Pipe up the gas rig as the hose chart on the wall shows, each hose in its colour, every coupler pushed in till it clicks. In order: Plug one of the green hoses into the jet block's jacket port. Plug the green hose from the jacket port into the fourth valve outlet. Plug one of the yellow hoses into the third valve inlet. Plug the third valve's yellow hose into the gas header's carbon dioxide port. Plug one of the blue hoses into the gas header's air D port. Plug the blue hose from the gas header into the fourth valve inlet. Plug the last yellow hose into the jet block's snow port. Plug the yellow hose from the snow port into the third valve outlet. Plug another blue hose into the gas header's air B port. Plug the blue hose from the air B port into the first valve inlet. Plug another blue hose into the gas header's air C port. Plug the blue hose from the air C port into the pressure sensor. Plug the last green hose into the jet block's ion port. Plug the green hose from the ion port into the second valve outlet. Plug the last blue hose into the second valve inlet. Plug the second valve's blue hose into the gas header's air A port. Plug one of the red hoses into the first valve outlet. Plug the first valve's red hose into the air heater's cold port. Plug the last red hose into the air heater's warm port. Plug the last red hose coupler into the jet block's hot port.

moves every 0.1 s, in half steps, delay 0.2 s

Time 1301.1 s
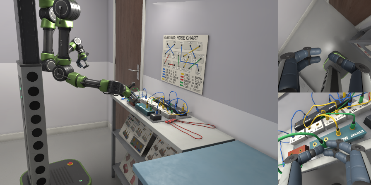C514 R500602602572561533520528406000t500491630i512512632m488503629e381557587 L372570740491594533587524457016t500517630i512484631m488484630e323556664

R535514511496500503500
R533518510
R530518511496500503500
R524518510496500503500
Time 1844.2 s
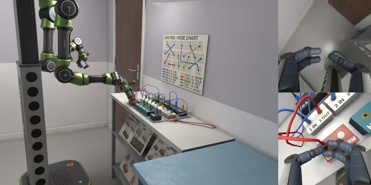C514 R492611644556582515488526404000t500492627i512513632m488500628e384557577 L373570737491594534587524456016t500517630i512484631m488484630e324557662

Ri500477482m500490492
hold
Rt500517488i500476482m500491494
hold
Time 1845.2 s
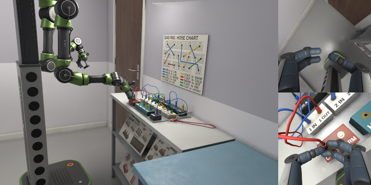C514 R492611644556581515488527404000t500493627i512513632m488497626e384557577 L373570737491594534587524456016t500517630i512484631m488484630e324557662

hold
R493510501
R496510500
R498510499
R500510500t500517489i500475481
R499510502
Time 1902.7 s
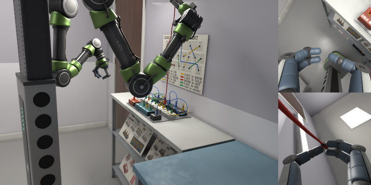C514 R541451538460438567430473434003t500489628i512511630m488509630e498548476 L435570621490594533588524459016t500517630i512484631m488484630e388557544

hold
hold
hold
hold
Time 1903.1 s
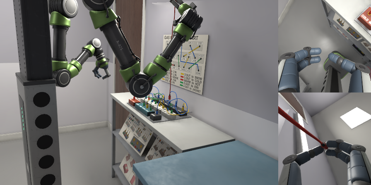C514 R541451538460438567430473434003t500489628i512511630m488509630e498548476 L435570621490594533588524459016t500517630i512484631m488484630e388557544

hold
hold
hold
hold
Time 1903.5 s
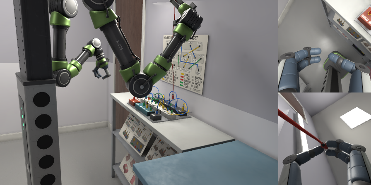C514 R541451538460438567430473434003t500489628i512511630m488509630e498548476 L435570621490594533588524459016t500517630i512484631m488484630e388557544

hold
hold
hold
hold
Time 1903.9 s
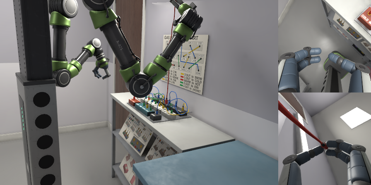C514 R541451538460438567430473434003t500489628i512511630m488509630e498548476 L435570621490594533588524459016t500517630i512484631m488484630e388557544

hold
hold
hold
hold
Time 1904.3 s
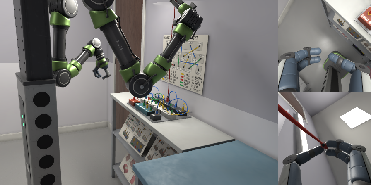C514 R541451538460438567430473434003t500489628i512511630m488509630e498548476 L435570621490594533588524459016t500517630i512484631m488484630e388557544

hold
hold
B500504500
B501512500
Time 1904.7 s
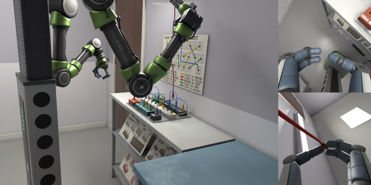C514 R541451538460438567430473434003t500489628i512511630m488509630e498548476 L435570621490594533588524459016t500517630i512484631m488484630e388557544

B502520499
B503528499
B503536499
B504543499
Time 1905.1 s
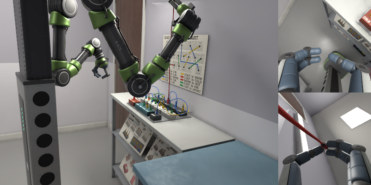C514 R539452541460438567430473434003t500489628i512511630m488509630e496548479 L432570625490594534588524459016t500517630i512484631m488484630e386557548

B504549498
B505554498
B505560498
B506564498
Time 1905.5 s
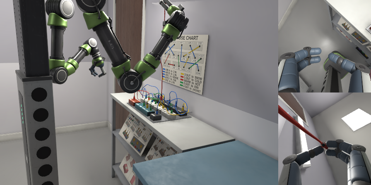C514 R528451560460438568430473434003t500489628i512511630m488509630e485548499 L422570644490594533588524458016t500517630i512484631m488484630e375557568

B506567498
B506570498
B506572498
B506573498
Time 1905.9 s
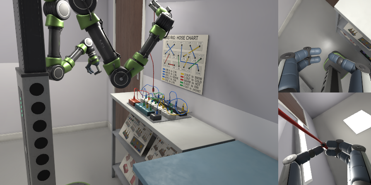C514 R516451581461438568430473434003t500489628i512511630m488509630e475548516 L411570665490594533587524458016t500517630i512484631m488484630e365557586

B506572498
B506571497
B507569497
B506566498
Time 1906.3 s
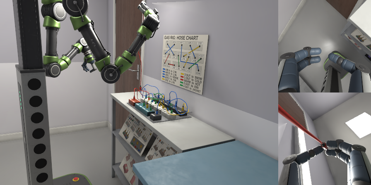C514 R500451610461438568429473435003t500489628i512511630m488509630e456548548 L395570695491594533587524457016t500517630i512484631m488484630e347557619

B506562498
B505558498
B505553498
B504546499
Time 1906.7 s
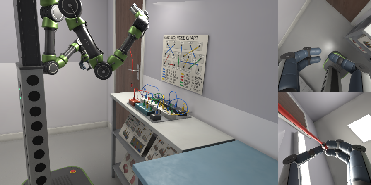C514 R487451633461438569429473435003t500489628i512511630m488509630e443548571 L383570718491594533587524457016t500517630i512484631m488484630e335557642

B503539499
B502532499
B502525499
B502517500
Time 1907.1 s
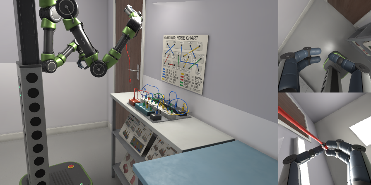C514 R480451646462438569428473436003t500489628i512511630m488509630e436548583 L375570732491594533587524456016t500517630i512484631m488484630e328557654

B501509500
Rm500495496
hold
hold
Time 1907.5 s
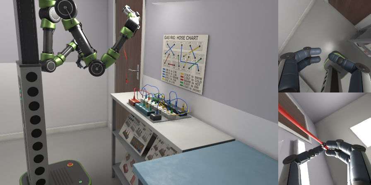C514 R477451651462438569428473436003t500489628i512511630m488509630e433548589 L373570737491594533587524456016t500517630i512484631m488484630e324557661

hold
hold
hold
hold
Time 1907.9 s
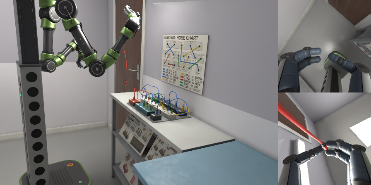C514 R477451650462438569428473436003t500489628i512511630m488508630e433548589 L373570736491594534587524456016t500517630i512484631m488484630e324557661

hold
hold
hold
hold
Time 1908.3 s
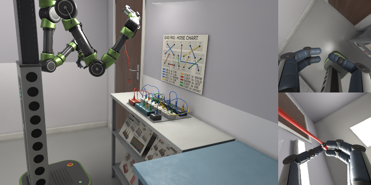C514 R477451651462438569428473436003t500489628i512511630m488508630e433548589 L373570737491594533587524456016t500517630i512484631m488484630e324557661

hold
hold
hold
hold
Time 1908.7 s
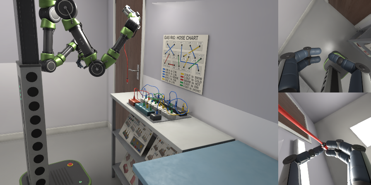C514 R477451651462438569428473436003t500489628i512511630m488508630e433548589 L373570736491594533587524456016t500517630i512484631m488484630e324557661

hold
hold
hold
hold
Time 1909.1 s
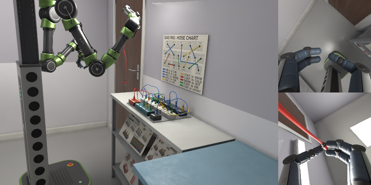C514 R477451650462438569428473436003t500489628i512511630m488508630e433548589 L373570736491594533587524456016t500517630i512484631m488484630e324557661

hold
hold
hold
hold
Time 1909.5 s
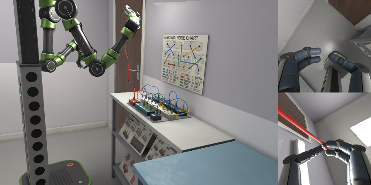C514 R477451650462438569428473436003t500489628i512511630m488508630e433548589 L373570736491594533587524456016t500517630i512484631m488484630e324557661

hold
hold
hold
hold
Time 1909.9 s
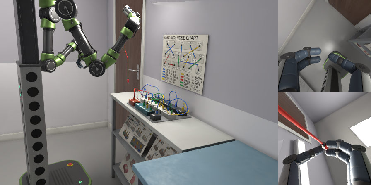C514 R477451650462438569428473436003t500489628i512511630m488508630e433548589 L373570736491594533587524456016t500517630i512484631m488484630e324557661

hold
hold
hold
hold
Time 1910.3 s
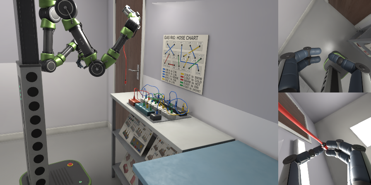C514 R477451650462438569428473436003t500489628i512511630m488508630e433548589 L373570736491594533587524456016t500517630i512484631m488484630e324557661

hold
hold
hold
hold
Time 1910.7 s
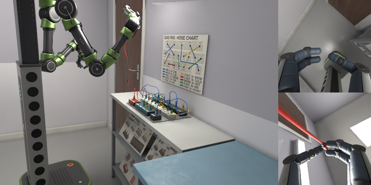C514 R477451650462438569428473436003t500489628i512511630m488508630e433548589 L373570736491594533587524456016t500517630i512484631m488484630e324557661

hold
hold
hold
hold
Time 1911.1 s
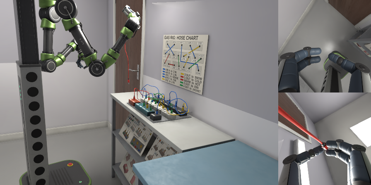C514 R477451650462438569428473436003t500489628i512511630m488508630e433548589 L373570736491594533587524456016t500517630i512484631m488484630e324557661

hold
hold
hold
hold
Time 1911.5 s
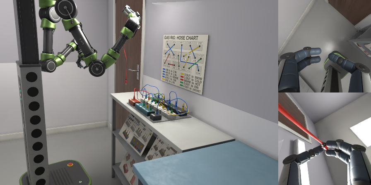C514 R477451650462438569428473436003t500489628i512511630m488508630e433548589 L373570736491594533587524456016t500517630i512484631m488484630e324557661

hold
hold
R496500516
R494502533
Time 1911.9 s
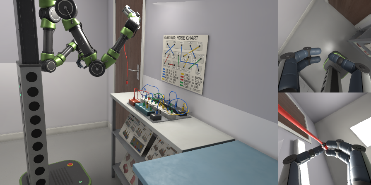C514 R477451650462438569428473436003t500489628i512511630m488508630e433548589 L373570736491594533587524456016t500517630i512484631m488484630e324557661

R494506555500498500500
R493508571
R493510580
R494512582500498500500
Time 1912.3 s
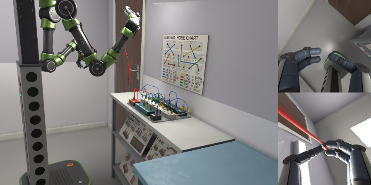C514 R477452656461438568429473435003t500489628i512511630m488508630e432548591 L373570736491594534587524456016t500517630i512484631m488484630e324557661

R495514580
R498516580
R500518579
R502522580
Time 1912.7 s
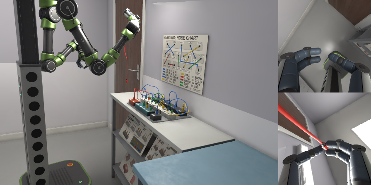C514 R476455671460438568430473434003t500489628i512511630m488508630e432547598 L373570737491594533587524456016t500517630i512484631m488484630e324557661

R503524578500498500500
R506528577
R509532574
R512536573
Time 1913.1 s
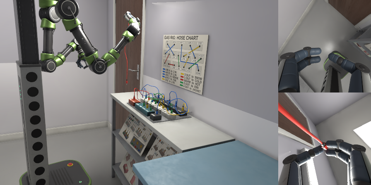C514 R477459685460438567430473433003t500489628i512511630m488508630e431546603 L373570737491594533587524456016t500517630i512484631m488484630e324557661

R516538571
R515540568498502499500
R516544565
R517548563
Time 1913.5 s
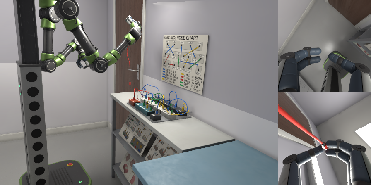C514 R480465697459438567430474433003t500489628i512511630m488508630e432544608 L373570737491594533587524456016t500517630i512484631m488484630e324557661

R518552561498500499500
R518554556498500499500
R518558552
R518562548496502498500
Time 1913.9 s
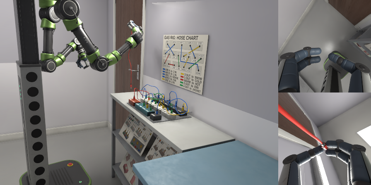C514 R483473707459439568430474434003t500489628i512511630m488508630e432543612 L373570737491594533587524456016t500517630i512484631m488484630e324557661

R518568536493502496500
R513572522491502495500
R506574501488504494500
R501572480484506492500
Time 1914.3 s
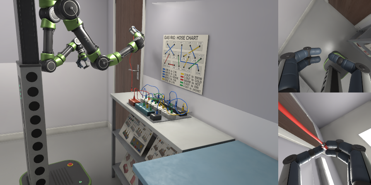C514 R486483714459441569429473435003t500489628i512511630m488508630e433542613 L373570737491594533587524456016t500517630i512484631m488484630e324557661

R493566461480506490500
R489560447479506489500
R486556439477506488500
R484554438476506485500
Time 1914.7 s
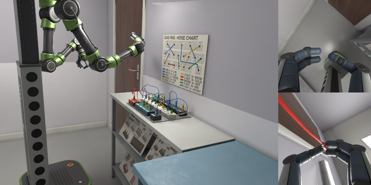C514 R486495711458449575426470439003t500489628i512511630m488508630e431544610 L373570737491594533587524456016t500517630i512484631m488484630e324557661

R484554438476506485500
R483554440473506486500
R483556442471506485500
R483556442470506485500
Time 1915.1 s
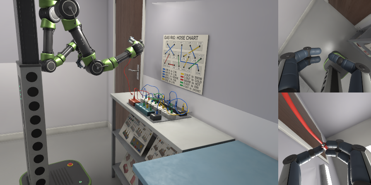C514 R484506700458465584421468447003t500489628i512511630m488508630e424549601 L373570737491594533587524456016t500517630i512484631m488484630e324557661

R482558444468506484500t500504499
R481560445467506485500
R482560448465508485500i500492497m500494496
R483560449463508484500i500493497m500495496
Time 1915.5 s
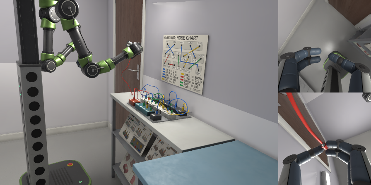C514 R482515692459482589417467455003t500489629i512511630m488508630e420552597 L373570737491594533587524456016t500517630i512484631m488484630e324557661

R483560449463508485500t500506498i500492497m500494496
R485562450461506484500t500506497
R487564451460506486500i500493496m500495496
R486562452458508485500
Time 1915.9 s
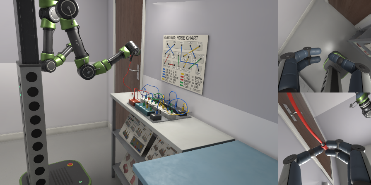C514 R479527683463507593412465468003t500489629i512511631m488508630e414554592 L373570737491594533587524456016t500517630i512484631m488484630e324557661

R488562453457508487500t500507496i500492495m500494495
R488562453455508486500t500505497i500492496m500495496
R490564454455508486500t500506497m500494496
R489566456455510486500t500507496i500491495m500494495
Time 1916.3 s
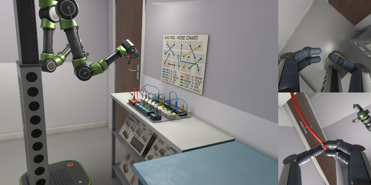C514 R477537676468528591409466478003t500489629i512511631m488508629e411555590 L373570736491594533587524456016t500517630i512484631m488484630e324557661

R489566456454510488500t500508496m500493495
R490564459454510488500t500505498i500493496m500496497
R491554464460508491500i500492496m500495497
R494542472468506493500t500506497m500495496
